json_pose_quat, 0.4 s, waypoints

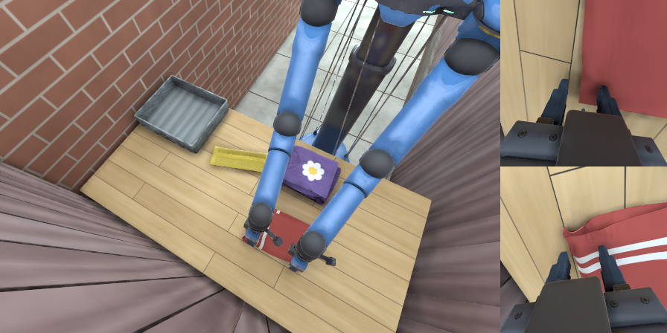R 718 -93 36, 21 0 -98, -98 0 -21, 45. L 719 85 32, 21 1 -98, -98 0 -21, 45. Base. Camera 821 -20 977, -35 -23 -91, -50 87 -3
{"right": {"position": [0.718, -0.093, 0.036], "rotation": [0.073, -0.703, 0.703, -0.075], "gripper": 0.045}, "left": {"position": [0.719, 0.085, 0.032], "rotation": [0.075, -0.703, 0.704, -0.072], "gripper": 0.045}, "base": [0.000, 0.000, 0.000]}

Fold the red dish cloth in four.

{"right": {"position": [0.706, -0.095, 0.070], "rotation": [0.081, -0.702, 0.703, -0.082], "gripper": 0.063}, "left": {"position": [0.706, 0.083, 0.069], "rotation": [0.083, -0.702, 0.703, -0.079], "gripper": 0.058}}
